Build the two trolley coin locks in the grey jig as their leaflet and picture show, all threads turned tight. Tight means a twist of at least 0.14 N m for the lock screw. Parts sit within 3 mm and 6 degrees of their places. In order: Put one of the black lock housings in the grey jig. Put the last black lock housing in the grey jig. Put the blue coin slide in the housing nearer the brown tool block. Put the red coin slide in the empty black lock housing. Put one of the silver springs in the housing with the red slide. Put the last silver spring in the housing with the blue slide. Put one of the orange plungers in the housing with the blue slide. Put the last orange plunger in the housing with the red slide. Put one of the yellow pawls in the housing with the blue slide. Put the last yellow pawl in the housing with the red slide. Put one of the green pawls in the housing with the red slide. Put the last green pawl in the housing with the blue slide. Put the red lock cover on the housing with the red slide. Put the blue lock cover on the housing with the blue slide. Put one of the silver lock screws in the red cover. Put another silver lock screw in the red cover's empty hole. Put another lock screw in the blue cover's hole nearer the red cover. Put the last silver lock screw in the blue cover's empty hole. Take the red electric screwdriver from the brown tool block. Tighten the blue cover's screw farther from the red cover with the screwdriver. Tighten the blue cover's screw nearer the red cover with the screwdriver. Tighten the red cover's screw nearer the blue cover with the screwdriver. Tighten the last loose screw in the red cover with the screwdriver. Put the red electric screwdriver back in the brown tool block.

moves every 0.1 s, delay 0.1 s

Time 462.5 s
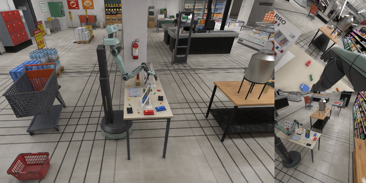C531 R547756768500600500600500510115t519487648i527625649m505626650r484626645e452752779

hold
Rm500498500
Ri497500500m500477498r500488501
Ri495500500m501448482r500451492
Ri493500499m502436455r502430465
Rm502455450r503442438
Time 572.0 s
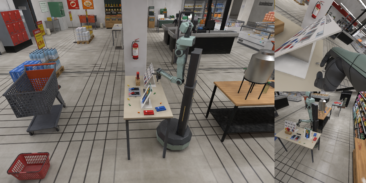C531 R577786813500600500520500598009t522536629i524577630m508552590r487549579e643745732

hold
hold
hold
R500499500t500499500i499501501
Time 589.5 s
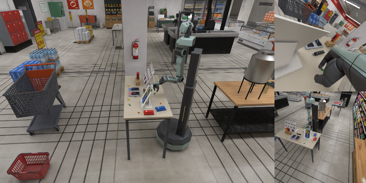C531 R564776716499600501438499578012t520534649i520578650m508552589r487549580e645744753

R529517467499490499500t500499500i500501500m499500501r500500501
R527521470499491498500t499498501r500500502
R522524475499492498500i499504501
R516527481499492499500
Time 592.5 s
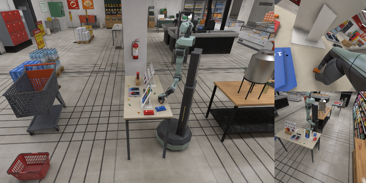C531 R578808695500600500420500559004t519540649i521574650m508552590r487549580e641743758

Rt500505500i500495500
Rt500505500i501495500
Rt500502499i500498499
Rt501505498i501494498m500500498r500500498
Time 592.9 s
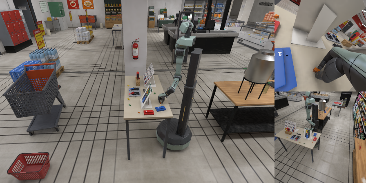C531 R578808695500600500420500559000t519543649i521571651m507552590r487549580e641743758

Rt501509496i501491496m501499496r500500496
Rt501510497i502490497
Rt501510497m500500496r500500496
Rm500500496r500500497
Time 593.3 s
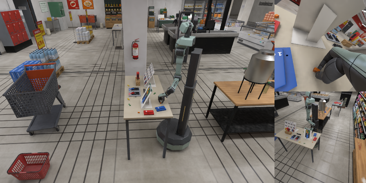C531 R578808695500600500420500559000t520544648i522570650m508552586r487549576e641743758

Rm500500496r500500497
Rm500500496r500501497
hold
Rm500500496r500501497
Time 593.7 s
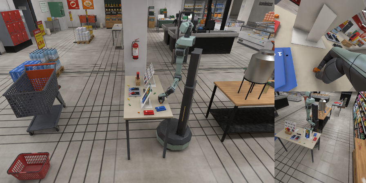C531 R578808695500600500420500559000t520544648i522570650m508552581r487549572e641743758

R500499500
R500497500m500501497r500501497
R500496500
R498495503500501500500
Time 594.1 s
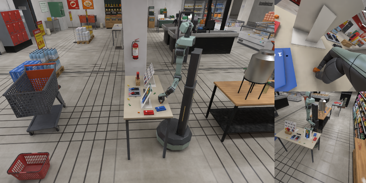C531 R578807695500600500420500559000t520544648i522570650m508553577r487551568e641743758

R494493508500502500500m500501499r500501499
R490490514500504501500
R486487520500506501500
R481483526500507501500
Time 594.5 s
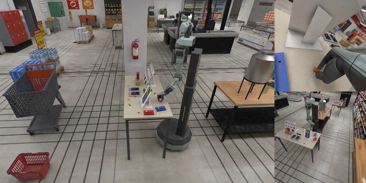C531 R573802700500600499423500564000t520544648i522570650m508554576r487552567e644743758

R478479531499508501500
R475477535499509502500
R473475537500510502500
R472474538500510502500
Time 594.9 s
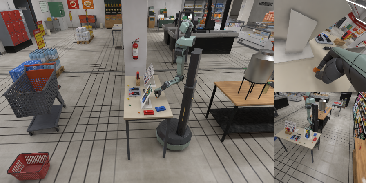C531 R562792715498600497432501574000t520544648i522570650m508554576r487552567e650743756

R472475537500510502500
R472476538500510502500
R471476538501510502500
R469479538501511502500
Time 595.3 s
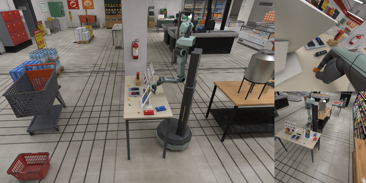C531 R551783730496600496443501582000t520544648i522570650m508554576r487552567e650743749

R467485539501511501500
R465494538501511500500
R463502537501512500500
R462509536502512500500
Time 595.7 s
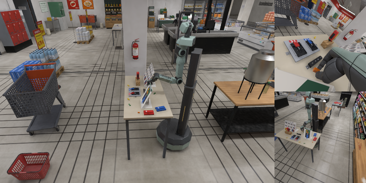C531 R537778746496600496457502590000t520544648i522570650m508554576r487552567e639745741

R462514535502512500500
R462517534502511499500
R462518534502511499500
R463517534502511499500
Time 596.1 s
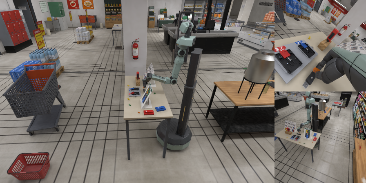C531 R520785762497600498473501596000t520544648i522570650m508554576r487552567e621745738

R465516533501511500500
R467516530501510500500
R470514527501509500500t502509497
R474512524501508500500
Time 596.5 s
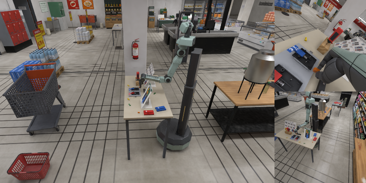C531 R504793778499600499491501600000t520544648i522570650m508554576r487552567e597739742

R477511520501507500500
R480510517501506500500
R484508514501505500500
R490507509500503500500
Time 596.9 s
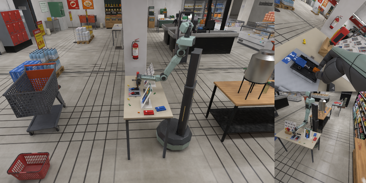C531 R496797785500600500499500600000t520544648i522570650m508554576r487552567e587735744

R496508503500501500500
R499508500
hold
hold
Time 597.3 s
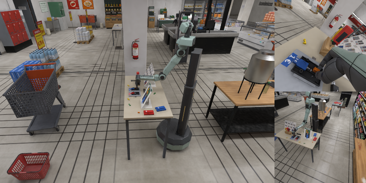C531 R494800787500600500501500600000t520544648i522570650m508554576r487552567e582732745

hold
hold
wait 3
R501502500502503500500
R502504499504506499500
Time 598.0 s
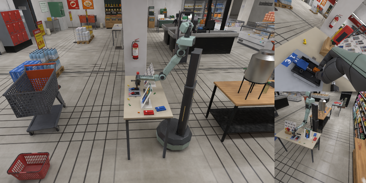C531 R494800786500600500502500600000t520544648i522570650m508554576r487552567e583732745

R501505499503505499500
R500504500
R501503500
R500502500
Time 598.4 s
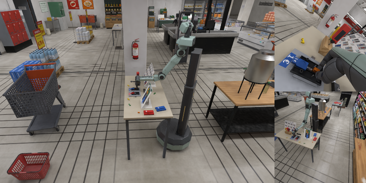C531 R494802786501600504507496600000t520544648i522570650m508554576r487552567e580731745

R499503500
R498502500
R499502500
R500503500
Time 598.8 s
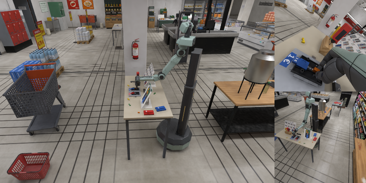C531 R494803786501600504507496600000t520544648i522570650m508554576r487552567e579731745

hold
hold
hold
R500502500500500500500
hold
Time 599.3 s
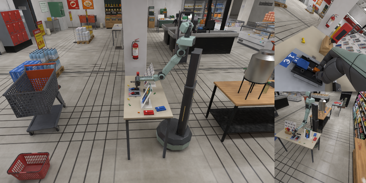C531 R494803786501600504507496600000t520544648i522570650m508554576r487552567e579730745

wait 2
Rt501505499i500495499
Rt500501500i500500501
Rt500499500i500501500
hold
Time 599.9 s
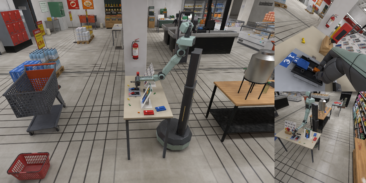C531 R494803786501600504507496600001t520542649i522570651m508554576r487552567e579730745

Rt500499499i500501499
Rt500499500
Rt500498500i500503500
R500500500t501497500
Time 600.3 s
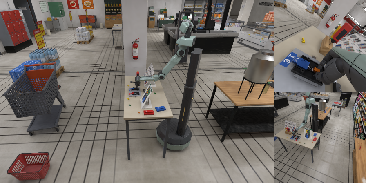C531 R494804786501600504507496600002t520541648i522572650m508554576r487552567e579731745

R500499500
R500498500t500498500
R500496500t499500500i500499500
R500493500t500501500
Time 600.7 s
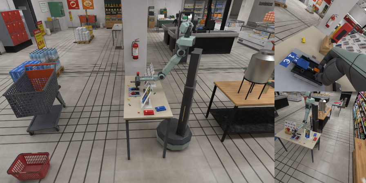C531 R494803786501600504507496600006t520539648i522574650m508554576r487552567e580731745

R500491500t500500501m500500502r500498504
R500489500i499500500m500498508r500497507
R500487500500499500500i499501500m500499505r500497508
R501484500500497500500m500499508r500499507
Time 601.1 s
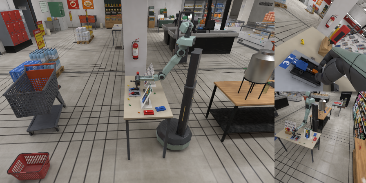C531 R494799786501600504507496600005t520539649i521574650m508553581r487549573e581731744

R501479501500496500500t500499500m500500506r500500505
R502471502500494500500m500500506
R503463503500492500500r500500502
R506457504500491500500
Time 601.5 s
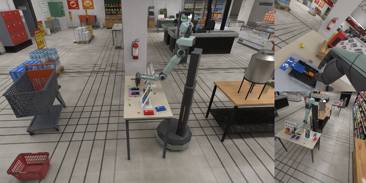C531 R494790787500600504500496600006t520538649i521574650m508552588r487548579e584733744

R508452507500489499500m500500501
R512451510500488499500
R516451513499489500500
R520454516499489499500
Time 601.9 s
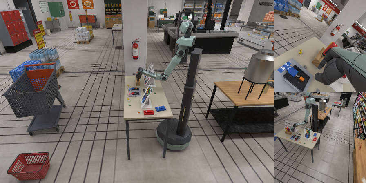C531 R498769790499600504484496599006t520538649i521574650m508552589r487548580e589736746

R524456519500488499500
R528460522500488500500
R532465525500489500500
R534469528500489499500
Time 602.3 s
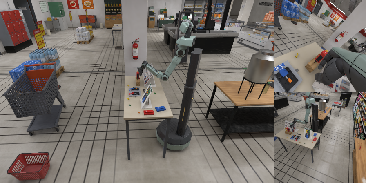C531 R510748799498600503465497594006t520538649i521574650m508552589r487548580e596738751

R536474530499488499500
R538479531499488499500
R540484531500489499500
R541487532500489500500
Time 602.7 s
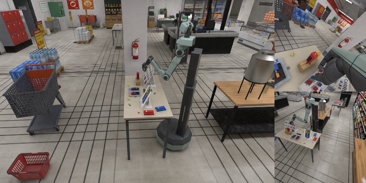C531 R524738811499600502450498587006t520538649i521574650m508552589r487548580e600739756

R542490533500489500500
R542493533500489499500
R542496533500489499500
R542498534500489499500
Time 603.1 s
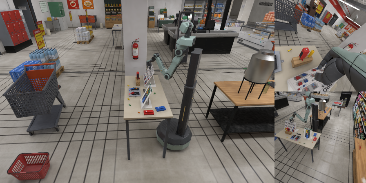C531 R542733825498600502436498577006t520538649i521574650m508552589r487548580e608740763

R542500534500489500500
R542502534500489500500
R542505533500489499500
R542507533500489499500
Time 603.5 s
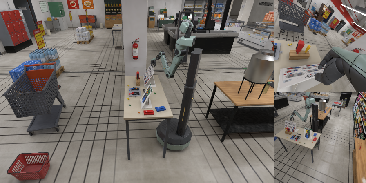C531 R561733840498600501423498564006t520538649i521574650m508552589r487548580e616739772

R541510533500488499500
R540513532500488499500
R540517531500489500500
R539521531500489500500
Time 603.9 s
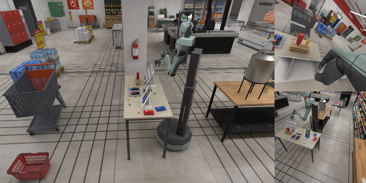C531 R579737855499600501413499548006t520538649i521574650m508552589r487548580e623736781

R537526529500489499500
R534530527500489499500
R531535524500489499500
R527539522501489499500
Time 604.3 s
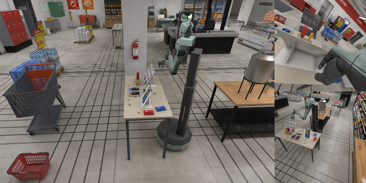C531 R596749868499600500405499532006t520538649i521574650m508552589r487548580e630733788

R523542518501489499500
R518544514501489499500
R514544510501490499500
R509541508501491500500
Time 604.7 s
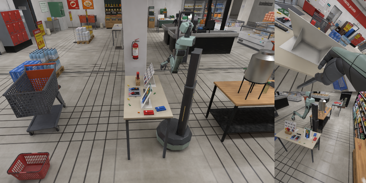C531 R606767876499600499401499515006t520538649i521574650m508552589r487548580e635730794

R506537505501492500500
R504532503501493499500
R502527501501494499500
R500522501501495499500
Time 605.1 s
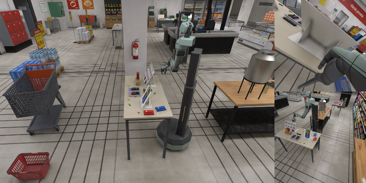C531 R610784879499600500400499502006t520538649i521574650m508552589r487548580e636727798

R500518501500496499500
R500514500500497500500
R501508500
hold
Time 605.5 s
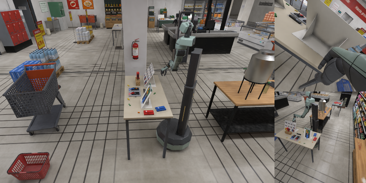C531 R610793879500600500400500496006t520538649i521574650m508552589r487548580e636725801

R500500499
hold
hold
hold
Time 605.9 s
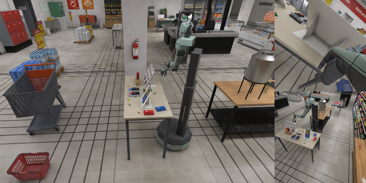C531 R610794879500600500400500496006t520538649i521574650m508552589r487548580e636725801

hold
R500500500 B498500498
B496500494
B493500490
B489500485
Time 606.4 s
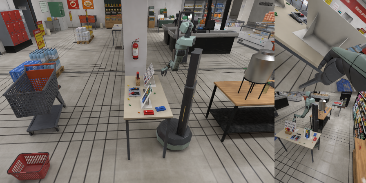C531 R612794879500600500400500496006t520538649i521574650m508552589r487548580e637725801

B485500481
B483500477
B480500473
R501500500 B477501469
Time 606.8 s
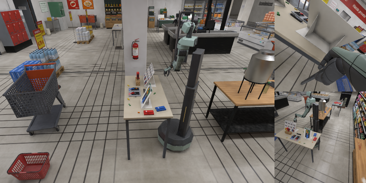C531 R625794878500600500400500502006t520538649i521574650m508552589r487548580e646725798

B474501464
B471501462
R501499499 B469501459
B466501455
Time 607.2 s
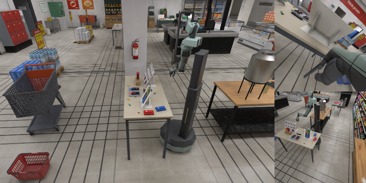C531 R655794873500600500401500514006t520538649i521574650m508552589r487548580e669725790

B464502451
B462502448
B460502447
B457502444
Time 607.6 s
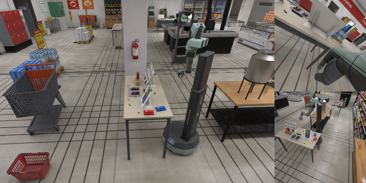C531 R687794864500600500404500527006t520538649i521574650m508552589r487548580e686725781

B455503441
B454503438
R501499499 B453503438
B452503436
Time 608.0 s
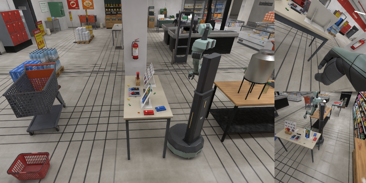C531 R732794841500600500412500547006t520538649i521574650m508552589r487548580e718724757

B450503434
B449503433
B449504432
B449504431
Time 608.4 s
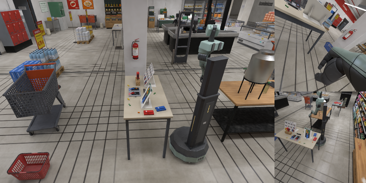C531 R767794813500600500421500562006t520538649i521574650m508552589r487548580e735724737

B448504432
B447504432
B448504431
B448504432
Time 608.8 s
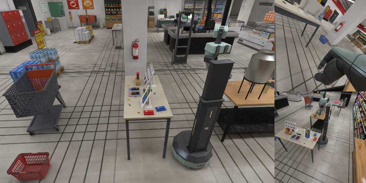C531 R802794773500600500437500577006t520538649i521574650m508552589r487548580e754724705

B449504433
B449504433
B450504435
B451503436
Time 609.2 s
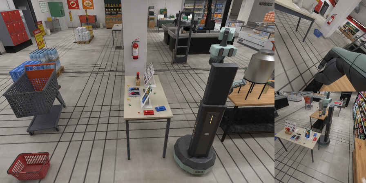C531 R829794720500600500457500590006t520538649i521574650m508552589r487548580e767724662

B452503438
B454503439
B455503440
B457503443
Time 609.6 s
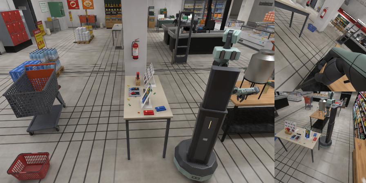C531 R841793673500600500476500597006t520538649i521574650m508552589r487548580e769724629

B459503446
R499500501 B461503449
B463502453
B465502457
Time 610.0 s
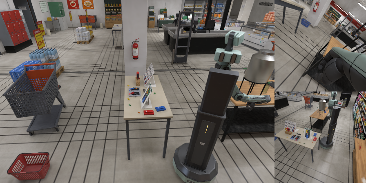C531 R844794636500600500491500600006t520538649i521574650m508552589r487548580e767725607

B468502460
B470502463
R500500501 B473501468
B476501472
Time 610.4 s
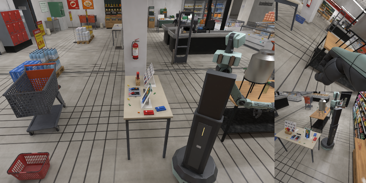C531 R841794598500600500507500600006t520538649i521574650m508552589r487548580e759725580

B479501474
B481501478
R500500501 B484501482
R500500502 B488501486
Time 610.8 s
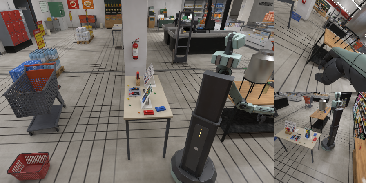C531 R837794581500600500514500599006t520538649i521574650m508552589r487548580e755725570

B491501489
B494501492
B497501495
B500501492
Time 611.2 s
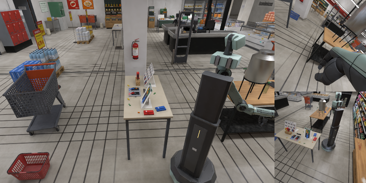C531 R834793572500600500517500599006t520538649i521574650m508552589r487548580e752725564

B500501480
R500500499 B500501465
B500501456
B500501454
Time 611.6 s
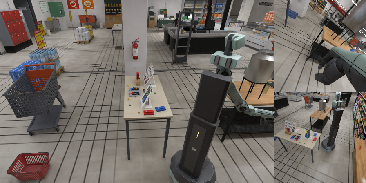C531 R834794561500600500524500597006t520538649i521574650m508552589r487548580e752725557

B500501460
B501501473
B501501488
B498501495
